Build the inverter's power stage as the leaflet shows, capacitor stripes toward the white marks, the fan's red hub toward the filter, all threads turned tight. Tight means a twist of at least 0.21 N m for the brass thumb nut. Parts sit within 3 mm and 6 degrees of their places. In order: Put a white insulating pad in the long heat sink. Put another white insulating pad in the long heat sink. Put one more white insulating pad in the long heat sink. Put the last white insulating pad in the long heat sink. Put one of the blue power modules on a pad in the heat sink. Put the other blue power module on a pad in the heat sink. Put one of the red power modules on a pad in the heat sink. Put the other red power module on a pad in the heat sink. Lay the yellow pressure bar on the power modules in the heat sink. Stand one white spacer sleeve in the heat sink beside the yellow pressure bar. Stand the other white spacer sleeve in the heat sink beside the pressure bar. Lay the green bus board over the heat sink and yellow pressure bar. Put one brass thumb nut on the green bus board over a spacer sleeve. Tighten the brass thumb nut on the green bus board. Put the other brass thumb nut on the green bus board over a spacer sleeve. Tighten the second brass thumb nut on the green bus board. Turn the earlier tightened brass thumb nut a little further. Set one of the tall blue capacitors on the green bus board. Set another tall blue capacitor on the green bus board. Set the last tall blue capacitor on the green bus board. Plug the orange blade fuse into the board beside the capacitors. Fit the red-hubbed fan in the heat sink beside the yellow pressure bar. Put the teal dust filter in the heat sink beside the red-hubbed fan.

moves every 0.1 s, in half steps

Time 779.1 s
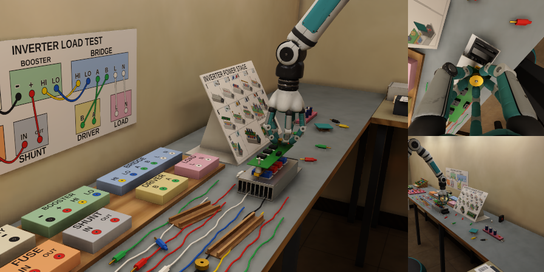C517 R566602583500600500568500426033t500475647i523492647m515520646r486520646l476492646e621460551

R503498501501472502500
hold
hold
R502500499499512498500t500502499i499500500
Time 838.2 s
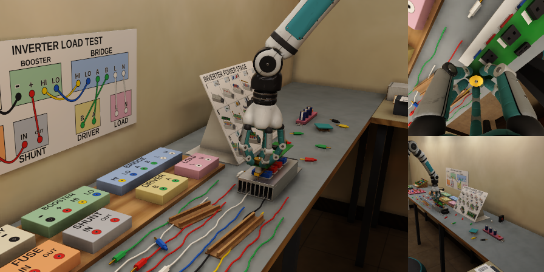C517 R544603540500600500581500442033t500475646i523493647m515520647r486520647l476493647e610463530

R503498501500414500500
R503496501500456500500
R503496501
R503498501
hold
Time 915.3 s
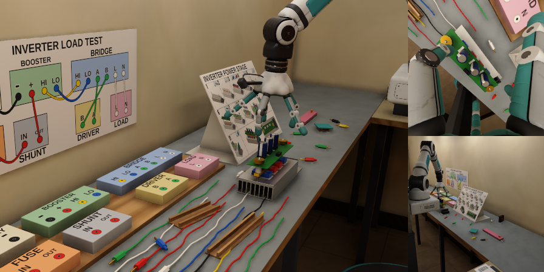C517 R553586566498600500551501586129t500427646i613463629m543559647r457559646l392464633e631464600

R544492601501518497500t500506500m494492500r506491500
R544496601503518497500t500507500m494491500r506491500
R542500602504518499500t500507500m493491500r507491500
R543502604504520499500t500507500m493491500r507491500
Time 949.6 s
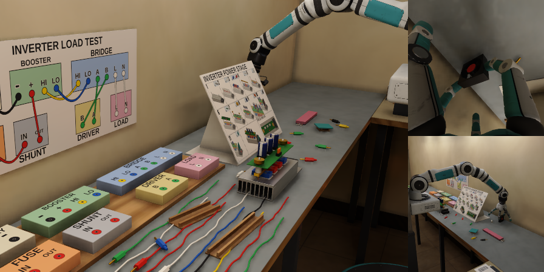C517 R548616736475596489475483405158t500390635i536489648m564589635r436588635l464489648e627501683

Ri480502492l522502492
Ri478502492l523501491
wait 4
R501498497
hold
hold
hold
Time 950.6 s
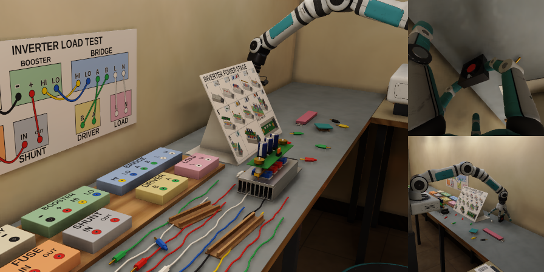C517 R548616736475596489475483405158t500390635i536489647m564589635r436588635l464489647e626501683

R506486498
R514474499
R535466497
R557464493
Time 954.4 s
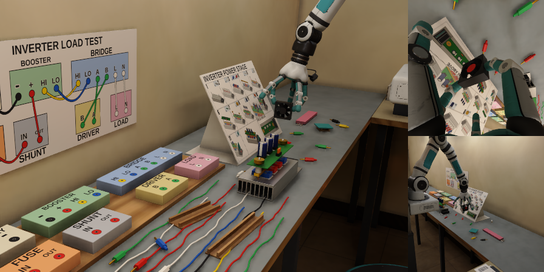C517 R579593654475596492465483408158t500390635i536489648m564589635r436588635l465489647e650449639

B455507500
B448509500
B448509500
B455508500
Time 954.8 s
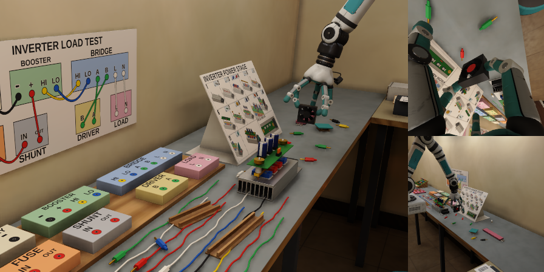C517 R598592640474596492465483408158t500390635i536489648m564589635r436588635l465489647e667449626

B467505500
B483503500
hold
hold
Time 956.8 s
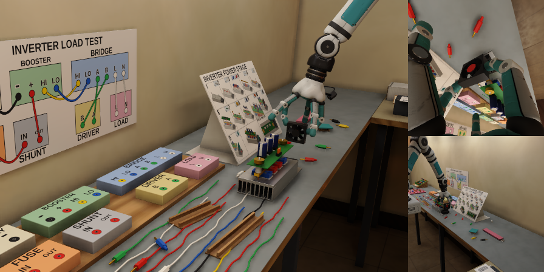C517 R578597599474596494460484410158t500390635i536489648m564589635r436588635l465489647e659457605

R449520425498504501500
R455532440
R469536460
R486532480
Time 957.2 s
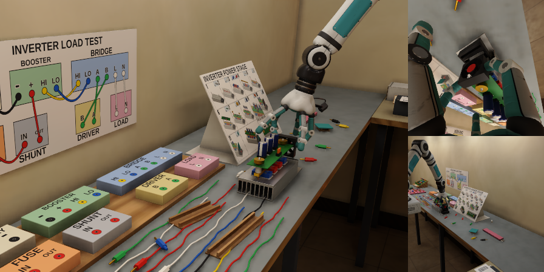C517 R569605588474596494458483411158t500390635i536489648m564589635r436588635l465489647e651465599

R496518495
R500504500
hold
hold
R503498503
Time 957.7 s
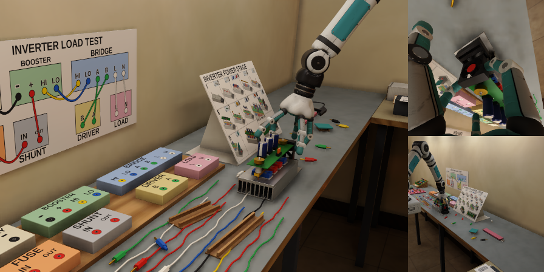C517 R569606587474596493459483411158t500390635i536489648m564589635r436588635l465489647e649467598

R504504505
R504506505499500498500
R503504503
R503504501
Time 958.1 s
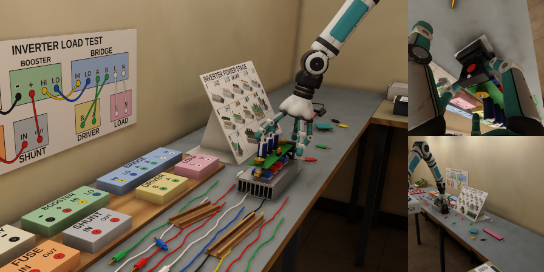C517 R569608588475597493458483411158t500390635i536489648m564589635r436588635l465489647e648467599

R503506501
R503506501
R503506501
R503508501i494500498l504500499
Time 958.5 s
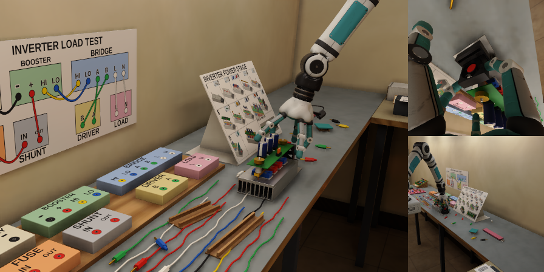C517 R569610588475597493458483411158t500390635i537489648m564589635r436588635l465489647e648469599

R503508501i491500497l505500499
R503506501i488500495l507501498
R503506501i484500494l511501497
R503508501i482501493l514502496
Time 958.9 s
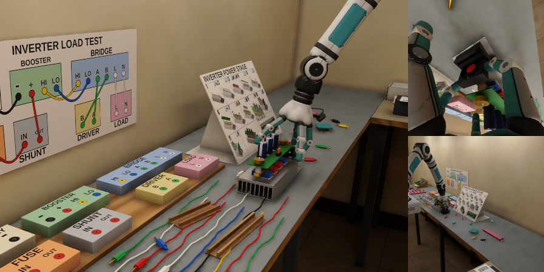C517 R569612588475597493458483411158t500390635i536489647m564589635r436588635l463489647e646470599

R503508501i480501493l518502494
R503506501
R503506501
R502506499
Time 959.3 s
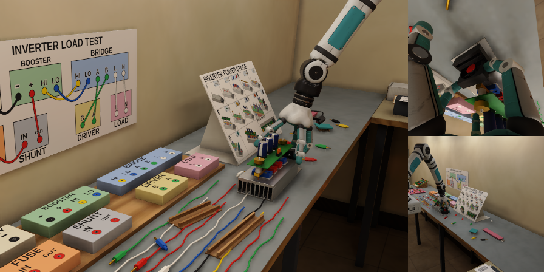C517 R569614588475597493458483411158t500390635i535489646m564589635r436588635l463489647e645471598

hold
hold
Rt500507505i504499500l496499500
Rt500502502i515495499l489496500
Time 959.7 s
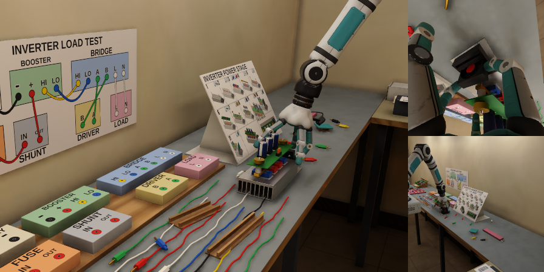C517 R569614588475597493458483411158t500394637i537488646m564589635r436588635l461488648e645471598

Rt500498499l485495499
Rt500496497i513496499l490497500
R503498501i502499500l500499500
Ri497501501l504501500
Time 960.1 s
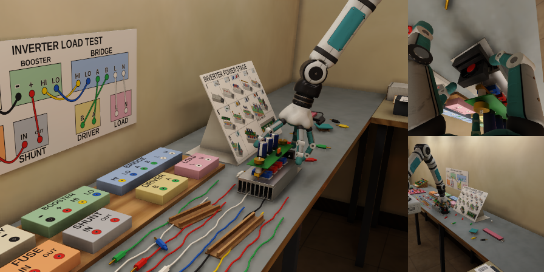C517 R569614588475597493458483411158t500390635i549484646m564589635r436588635l452485647e645471598

Ri495502501l505501499
hold
hold
R503480501i499500500
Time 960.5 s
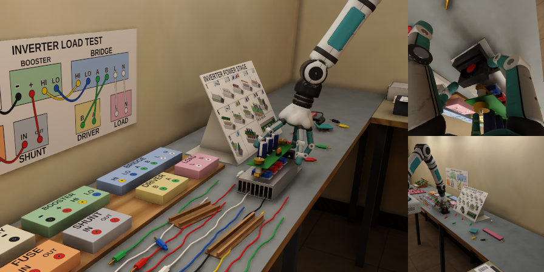C517 R569614588475597493458483411158t500390635i545486646m564589635r436588635l455486646e645471598

R503462501
R503442501
R503434501
R503436501
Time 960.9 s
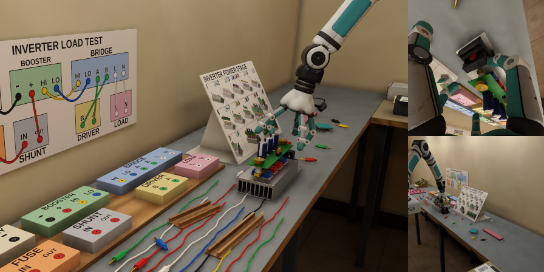C517 R569602588475596493459483411158t500390635i545485646m564589635r436588635l455486646e651465599

R503448501
R503470501
hold
hold
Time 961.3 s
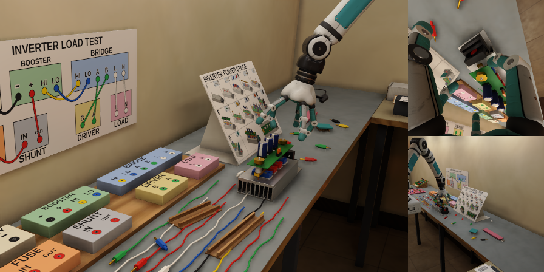C517 R569597588475597493458483411158t500390635i545485646m564589635r436588635l455486646e654462599

Rt500514508m497495504r504495505l511503500
Rt500536516m487482512r514482512l512504500
Rt500540515m486481512r514480512
Rt500541509m485480510r515480510
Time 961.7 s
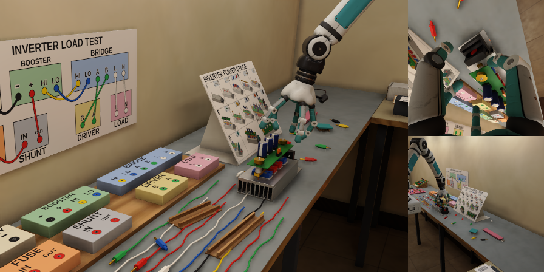C517 R569597588475597493458483411158t500422650i545485646m555575645r446574645l466489646e654462599

Rt500532502m485479507r515479506
Rt500523498m485479505r513482504
Rt500517496m485479503r510486502
Rt500513495m485479500r508489499
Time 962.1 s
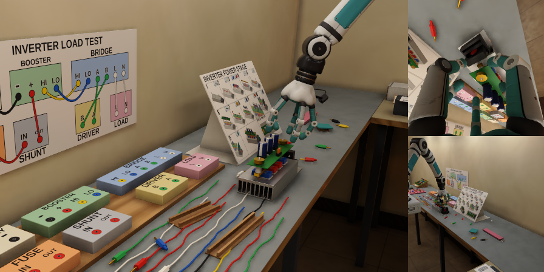C517 R569597588475597493458483411092t500460650i545485646m534547653r463551651l467490646e654462599

Rm485479498r506492498
Rm485479496r505493498
Rm485480493r505493497
Rm486481492r505494497
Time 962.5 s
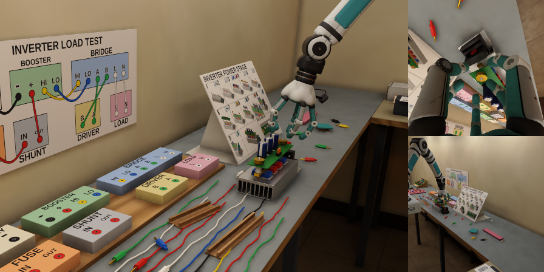C517 R569597588475597493458483411062t500465647i545485646m518525649r469542649l467490646e654462599

R504496505500504500500m488483492r503496498
R510490520502516499500m489485492
R519484538506530500500m490486492
R528484549508542499500m491487492
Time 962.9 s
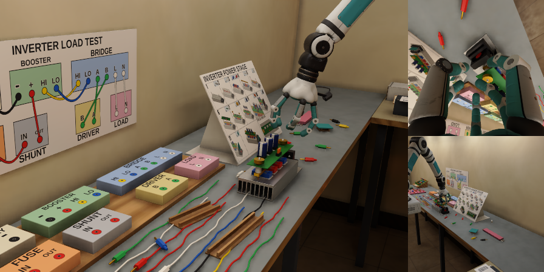C517 R571596592475597498448485416043t500465647i545485646m504505639r472539647l467490646e656460600

R532488554509550496500m491488491
R532494554509554496500m494491493
R531498552511554496500m496495496
R532502550510556492500
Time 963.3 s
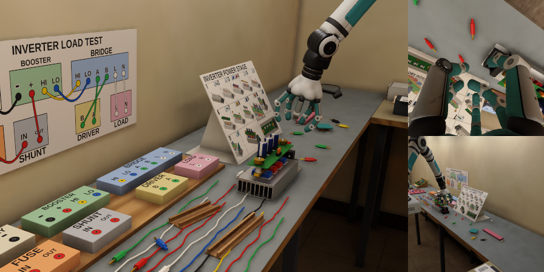C517 R577594604480597514420492441044t500465647i545485646m495493630r472539647l467490646e658458601

R531504546508556493500
R528506545508554493500
R528506543507554491500
R527506541505554491500
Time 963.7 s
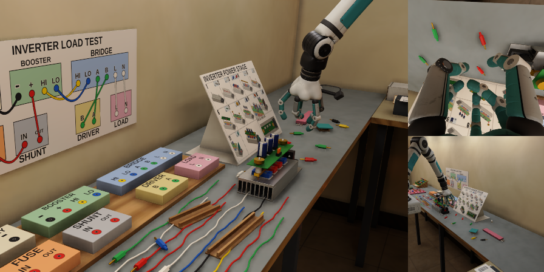C517 R583596614494597525403500477045t500465647i545485646m494492630r472539647l467490646e656460602

R529508540505554491500
R527508541505554490500
R526508539503554490500
R525510537503554490500
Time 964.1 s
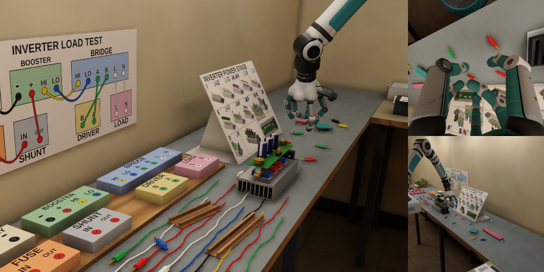C517 R590598624514596526403508523045t500465647i545485646m494492630r472539647l467490646e652463606

R525508537500554489500
R524508540500554489500
R524508540498554490500
R525510537498554490500
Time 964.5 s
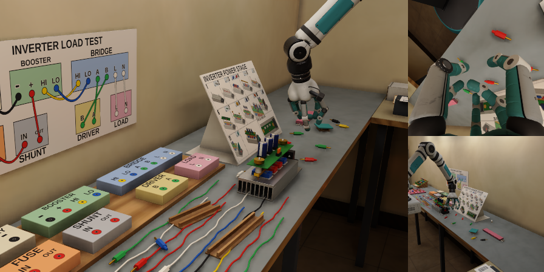C517 R595600632530594516421515560045t500465647i545485646m494492630r472539647l467490646e648468612

R525510537496552491500
R524508538496552491500
R524506540494554491500
R526508539493554492500
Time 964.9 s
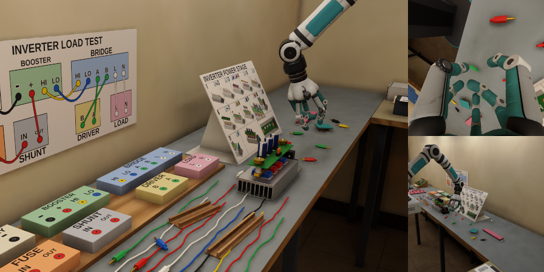C517 R600602639539592501448521583045t500465647i545485646m494492630r472539647l467490646e646473621

R526508539493554492500
R526506539493552492500
R526506539491552493500
R526506539491554495500
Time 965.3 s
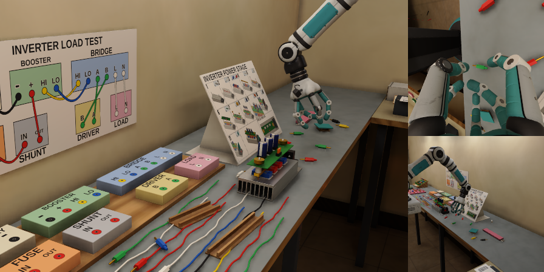C517 R605604647540588476491530595045t500465647i545485646m494492630r472539647l467490646e646476632

R526506539491554495500
R526506539490554497500
R526506539488554498500
R529504540489552500500
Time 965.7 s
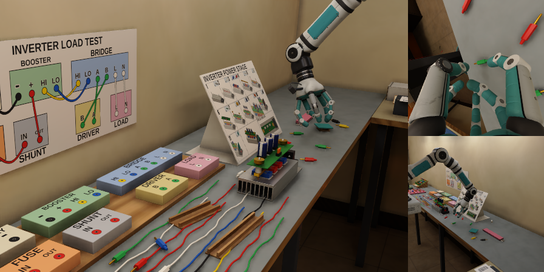C517 R610606655528585455530536588045t500465647i545485646m494492630r472539647l467490646e651478644

R529504540489552500500
R529504540490554502500
R529504540490554502500
R527504541490554502500
